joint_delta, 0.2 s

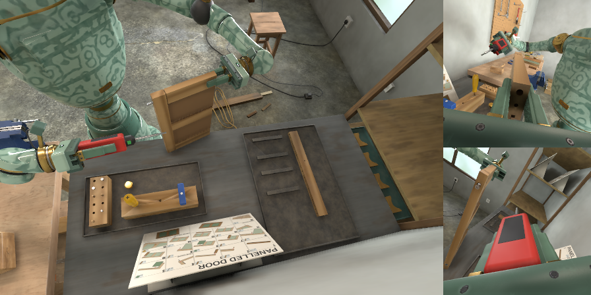R joints 35 68 -31 121 -65 27 -98, 477 -184 378, 52 85 -10, 64 -32 70, 42. L joints 83 32 -80 45 -54 126 -139, 529 163 380, -39 -92 1, -92 39 -1, 19. Torso joints 394. Base. Camera 823 -255 961, -18 40 -90, 79 61 11

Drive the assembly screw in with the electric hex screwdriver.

R276490691554637514229490 L498501503505506496505481 B500500500
